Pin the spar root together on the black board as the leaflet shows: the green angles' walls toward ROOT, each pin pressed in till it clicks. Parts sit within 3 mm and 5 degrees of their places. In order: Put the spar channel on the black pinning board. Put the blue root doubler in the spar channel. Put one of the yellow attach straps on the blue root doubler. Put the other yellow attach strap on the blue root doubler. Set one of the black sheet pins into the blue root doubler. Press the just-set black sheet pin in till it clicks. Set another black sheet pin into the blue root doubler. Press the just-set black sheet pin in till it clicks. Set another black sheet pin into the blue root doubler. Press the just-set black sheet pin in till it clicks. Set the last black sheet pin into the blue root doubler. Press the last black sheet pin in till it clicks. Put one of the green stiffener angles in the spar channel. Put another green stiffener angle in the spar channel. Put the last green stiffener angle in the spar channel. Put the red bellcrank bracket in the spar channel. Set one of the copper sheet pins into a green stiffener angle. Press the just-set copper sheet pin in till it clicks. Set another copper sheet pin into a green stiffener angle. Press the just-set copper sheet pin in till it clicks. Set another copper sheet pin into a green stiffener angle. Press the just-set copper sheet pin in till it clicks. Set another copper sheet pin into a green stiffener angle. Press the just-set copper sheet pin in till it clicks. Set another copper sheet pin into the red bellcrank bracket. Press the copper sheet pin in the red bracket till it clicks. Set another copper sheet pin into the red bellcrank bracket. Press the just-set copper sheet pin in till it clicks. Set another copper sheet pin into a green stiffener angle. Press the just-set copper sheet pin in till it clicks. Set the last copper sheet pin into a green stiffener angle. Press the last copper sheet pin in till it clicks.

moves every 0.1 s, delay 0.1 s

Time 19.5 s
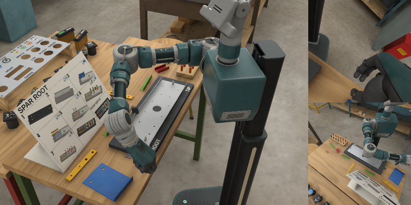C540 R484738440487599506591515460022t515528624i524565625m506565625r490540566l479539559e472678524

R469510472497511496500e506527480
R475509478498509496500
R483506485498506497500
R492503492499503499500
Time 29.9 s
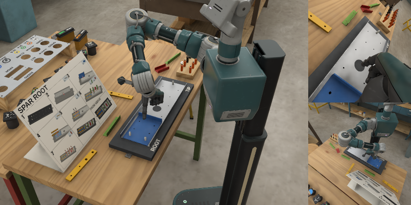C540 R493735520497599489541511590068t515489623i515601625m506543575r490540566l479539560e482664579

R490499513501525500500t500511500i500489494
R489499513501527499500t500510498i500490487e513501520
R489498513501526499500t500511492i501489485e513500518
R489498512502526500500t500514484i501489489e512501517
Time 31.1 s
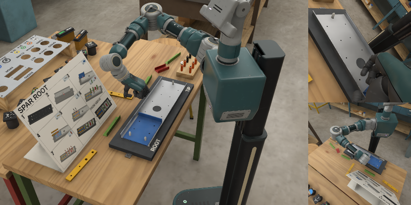C540 R477734538494600498600506497020t516522606i517570607m506543574r491540566l479539560e499668601

R489498512500526499500t501511497i502488495m500500498r499500498l500500498e515501513
R489498512500526499500t501501501i500501500m499500500r499500500l499500500e516499513
R489498513500526500500t500499501m500500501r500500501
R489499513500526500500m500500501r500500501l500500501
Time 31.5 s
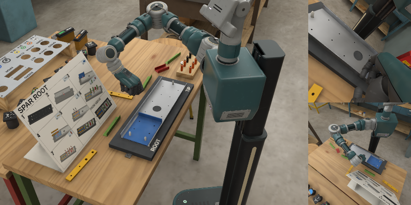C540 R472733544496600500591503458012t517527605i518565606m506543573r490540565l478539559e506668606

R489498513500526499500
R489498513499526499500
R489499513499525500500
R489499513500526500500
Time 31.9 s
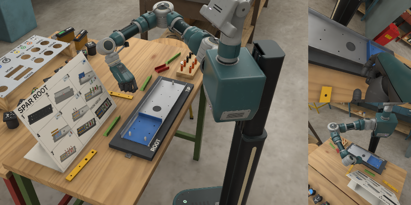C540 R466733550498600500567501426018t517524606i517570608m506543574r490540566l479539560e514671611

R490498512499526499500e518501510
R489498512499526499500
R489498513499526500500
R489499513499526500500
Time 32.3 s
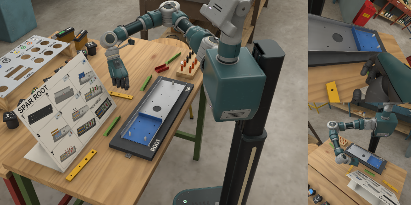C540 R461732556500600499534499406018t517524606i517570608m506543574r490540566l479539560e521672615

R490499513499526500500
R489502513500526500500
R490506512500525501500
R491517511499522501500
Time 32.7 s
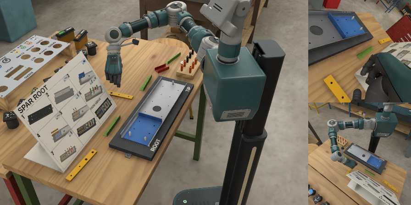C540 R455733563499600498490498401018t517524606i517570608m506543574r490540566l479539560e529674619

R493527510499519500500
R495530506500514500500
R497526503500508501500
R500515501500504501500
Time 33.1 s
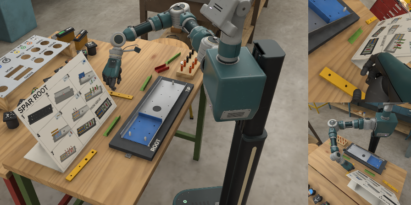C540 R452744566499600497470497405018t517524606i517570608m506543574r490540566l479539560e530676619

hold
hold
hold
hold
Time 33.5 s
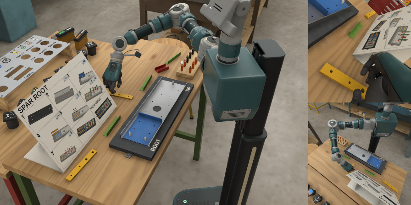C540 R452746567499600496468496405018t517524606i517570608m506543574r490540566l479539560e531676619

hold
hold
R501499498
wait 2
R501499499
hold
R501502499
R502507499
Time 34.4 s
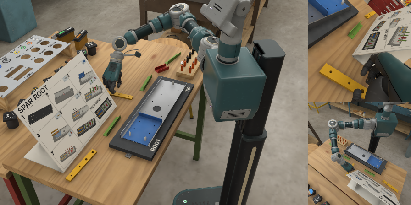C540 R452746567499600496468496405018t517524606i517570608m506543574r490540566l479539560e530676619

R503512499
R502513500
R501512500
R501509499
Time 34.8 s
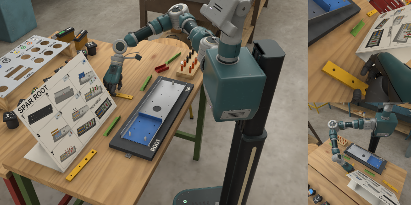C540 R452752567499600496468496405018t517524606i517570608m506543574r490540566l479539560e529677619

R501505498
hold
hold
hold
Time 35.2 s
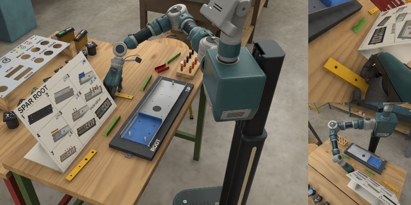C540 R452754566499600497468496405018t517524606i517570608m506543574r490540566l479539560e529677619

Rt501505500i501495500
hold
Ri500495500
Ri500495500
Rt500501500i500495500
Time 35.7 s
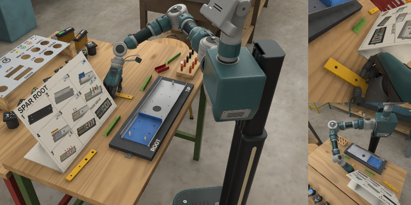C540 R452754566499600496468496405010t518529606i518565608m506543574r490540566l479539560e529677619

Ri500500499
Rt500500499i501498499r500500499
Rt500502498i501497498m500500498r500500498l500500498
R501498499t500503499i501495499m500500497r500500497
R501495499m500500497r500500497l501500497
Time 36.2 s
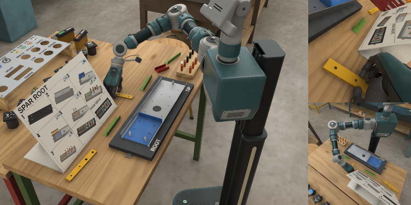C540 R452753567499600497468496405010t518529606i518564608m506543572r490540564l478539558e529677619

R507489497500497501500t500504498i500494498m500500497r500500497
R517480493501491500500t500506497i500493497m500500497r500500497l501501498
R527475489501485500500t500507497i501493497m500500497l500500498
R536475484502481500500i501492497m500500497r500501497l500500498
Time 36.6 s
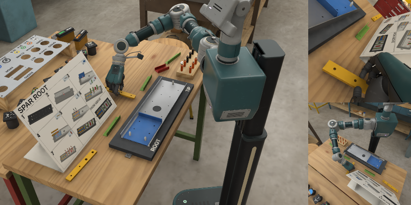C540 R459746564499600497480497402009t518529607i518563608m506543568r490540561l479540555e533677620

R541477480502478500500t500508496i501491496m500500497l500500498
R543481476502476499500
R540485471502476499500i502491495m500501497r500501498l500501498
R534489464502475500500
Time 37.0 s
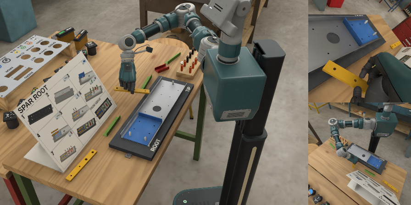C540 R476738554499600500514501401010t518529607i518563609m506544565r490541559l478540553e537676621

R527493457502474500500
R518497452502475500500m500501499r500501498l500501498
R508499450502475500500e446482476
R499500449501475500500e438478467
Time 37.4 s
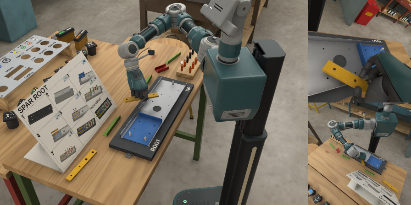C540 R484737535497600503550504414010t518529607i518563608m506545563r490542556l478542551e518673614

R492498449501475501500e439484460
R490499449501475501500e442491453
R489500450501475502500e448493449
R489500451501475502500e454498446
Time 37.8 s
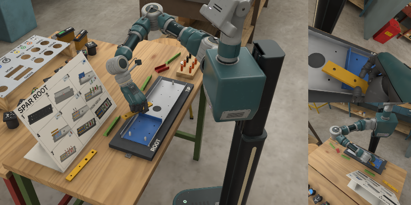C540 R479737513494600504579507439010t518529607i518563608m506545563r490542556l478542551e492667594

R491503458500478502500e465501452
R494509470500485501500
R497510484500492501500
R499504494
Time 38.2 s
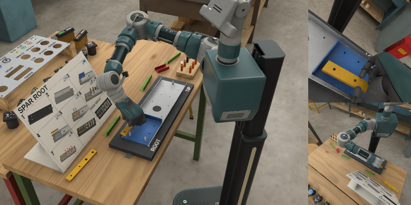C540 R476740499492600504591509460010t518529607i518563608m506545563r490542556l478542551e481668577

hold
hold
R501500499
hold
hold
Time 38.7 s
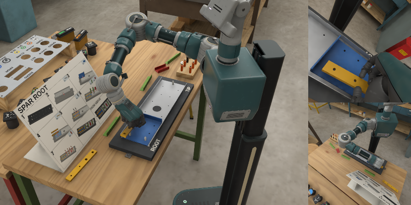C540 R476740499491600503591509460010t518529607i518563608m506545563r490542556l478542551e481668577

R501500500
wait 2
R501500499
hold
R501500499501500500500
R502500498505500498500
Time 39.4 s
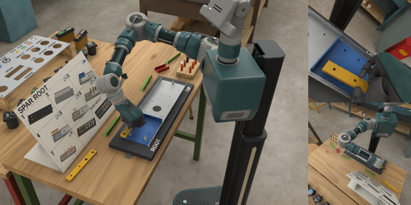C540 R476740500492600504591509460010t518529607i518563608m506545563r490542556l478542551e481668577

R502500498509501497500
R502501498510501497500
R502501499507500498500
R502502499504500499500
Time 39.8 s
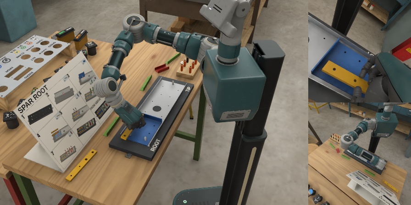C540 R476741500496599516591510460010t518529607i518563608m506545563r490542556l478542551e478668571

R502504499
R501506499
R501506499
R501506499
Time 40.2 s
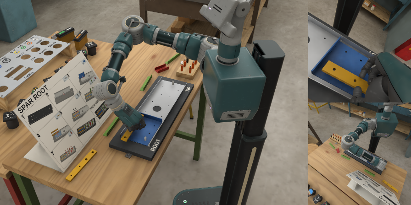C540 R476743500496598517591510460010t518529607i518563608m506545563r490542556l478542551e478669570

R501506499
R501505500
R501504500e500499500
R501503499
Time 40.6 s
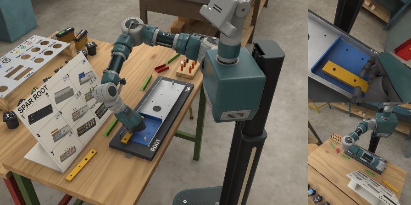C540 R476746500496598517591511460010t518529607i518563608m506545563r490542556l478542551e477670570

R501502499
R501501499
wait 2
Rt501504498i501495498
R501500499t499500500i500499500
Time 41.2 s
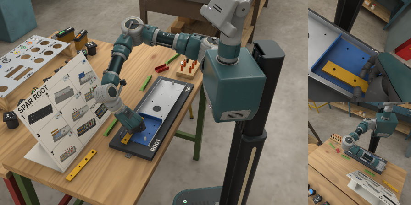C540 R476746500496598517591511460010t518529607i518563608m506545563r490542556l478542551e477670569

Rt500499500i500501500
Rt500498500i500502500
Rt500497500i500503500
Rt499496501i499504500
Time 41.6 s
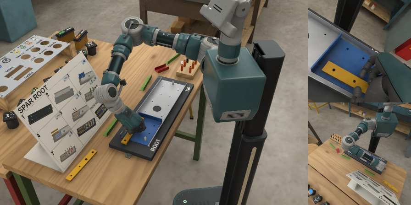C540 R476746500496598517591511460012t518528607i518564609m506545563r490542556l478542551e477670569

Rt499493501i499506499m500499504r500500503l500499503
Ri499504499m500500506r500499503
Rt499494500m500500506r500498507l501498506
Rt499496500m500500506r500499505l501499503
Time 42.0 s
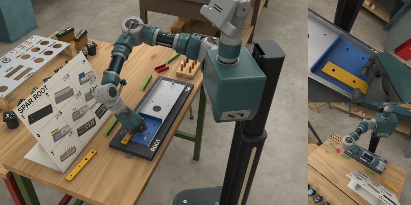C540 R476746499496598517591511460019t517523607i517570608m506545568r490541559l478541553e477670569

Rm500499505
Rt499497500m500499504r500500502l500500502
R500500500r500500502
R501497500t499498501r500500502
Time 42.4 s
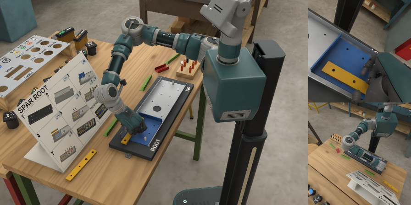C540 R476746500496598517591511460021t517521606i517570608m506544574r490540564l478540557e477670569

R500493496499504500500r500500502l500500502
R498490491499511500500t500502500
R496491486499518499500t501504500
R495495482499523499500e501498502
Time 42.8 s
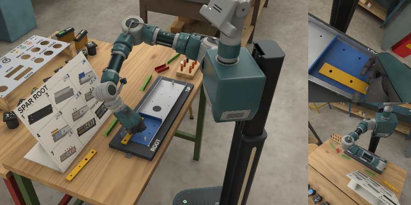C540 R475743497498599516586510450021t516521607i517570608m506544574r490540566l478540559e478669571

R494499481499526500500e501499502
R493501481498526501500e502498504
R493501482498526501500
R492501483498526501500
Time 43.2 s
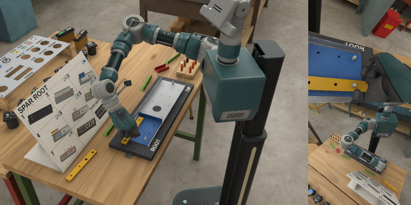C540 R472743489504599514561508422018t517523607i517570608m506544574r490540566l478540559e478668572

R491501483498526501500
R491501484498526501500e502493503
R491500484498526501500e501488499
R491501484498527501500e501484497
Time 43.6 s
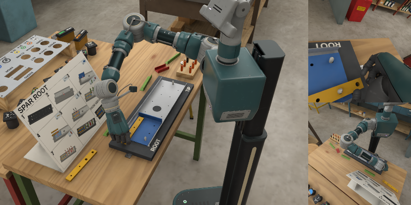C540 R468743482508599509526506404018t517524607i517570608m506544574r490540566l478540559e479665572

R491501485499527501500
R490501486499526502500
R489500486499525502500e499477482
R490501487500524502500e499478481
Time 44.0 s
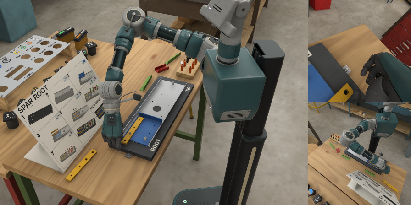C540 R462744475509600502482504402018t517524607i517570608m506544574r490540566l478540559e479655566

R491501489500524502500e500479480
R491500490499523501500e499489485
R491500490499522501500e496509495
R489501490500523502500e493526502
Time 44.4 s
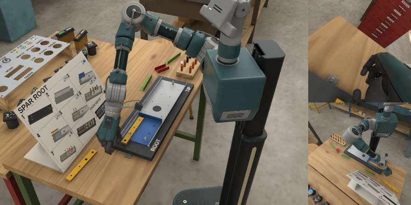C540 R458744471508600499451503413018t517524607i517570608m506544574r490540566l478540559e478651561

R487501489500526502500
R485500489499527502500
R486500488499527503500
R486500489500527503500
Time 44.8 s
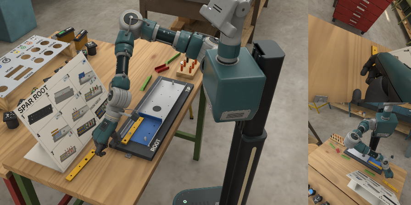C540 R452745467505600496425502434018t517524607i517570608m506544574r490540566l478540559e475661558

R486501490501527502500e494506476
R485501491501526501500e495503473
R485500492501526502500e495506473
R485501493501526502500e496506472
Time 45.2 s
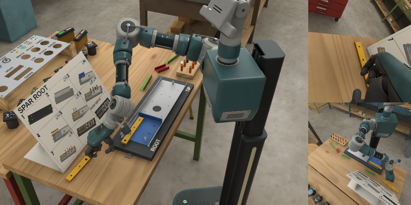C540 R444745463501600496404500474018t517524607i517570608m506544574r490540566l478540559e473663547

R484502493501526502500e497507470
R483501492501526501500e498508469
R483500493501527501500e499509469
R483501494502526501500e501508469
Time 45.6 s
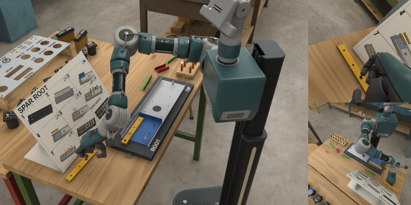C540 R437746460498600497400499508018t517524607i517570608m506544574r490540566l478540559e472666534

R483501495502525501500e502510468
R485501496502522501500e503510473
R488500497501518501500e502514479
R493500498501511501500e501513487
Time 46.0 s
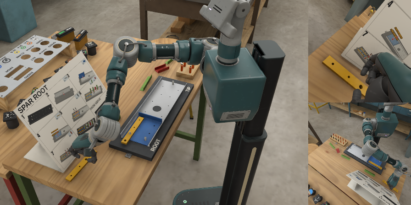C540 R430746459497600500410497542018t517524607i517570608m506544574r490540566l478540559e472671523

hold
hold
hold
hold
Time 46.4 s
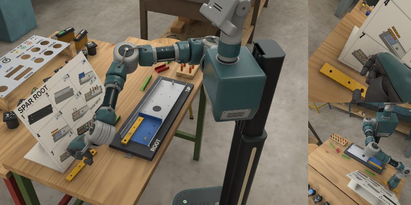C540 R429746458497600501412496548018t517524607i517570608m506544574r490540566l478540559e473672522

hold
R501499500
R501498500
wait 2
R501506499
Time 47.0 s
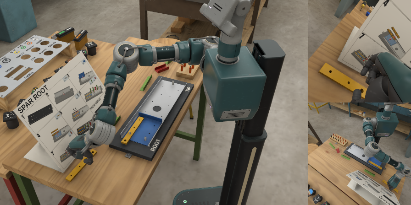C540 R428746458496600501412496548018t517524607i517570608m506544574r490540566l478540559e473672522

R500511499e499514499
R500514499
R501514499e501517501
R502510499
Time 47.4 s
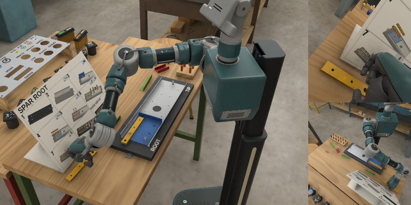C540 R428751458497600501412496548018t517524607i517570608m506544574r490540566l478540559e473678522

R502508500
hold
hold
hold
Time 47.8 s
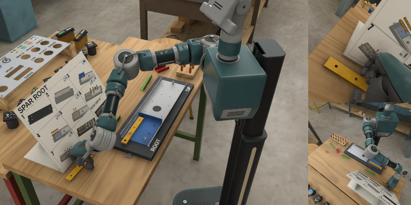C540 R428754458497600501412496548018t517524607i517570608m506544574r490540566l478540559e473680522

Rt500503500i500495500
hold
Rt500503500i500495500
Rt501503500i501495500
R501500500i501495500
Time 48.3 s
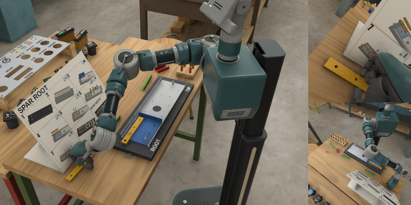C540 R428754458497600501412496548012t517527607i517565608m506544574r490540566l478540559e473680522

Rt501503500i501495500
Rt500500499i500499499
R501500499t499502498i500496498m500500499r500500499l501500499
R501499499m500500497r500500497l501500498
R501496499t500504498i501495498
